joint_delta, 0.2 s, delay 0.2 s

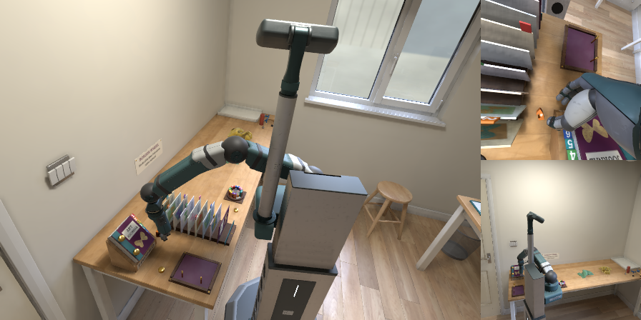R joints -100 60 68 56 -124, -12 598 94, 44 35 -82, -57 -60 -56, 40, tips 15 19 125, 21 74 126, 4 74 126. Torso joints 701. Base. Camera -769 291 967, 84 0 -53, 5 -99 9

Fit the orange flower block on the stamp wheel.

R498508493499491501t500500500m500500500 B500500500
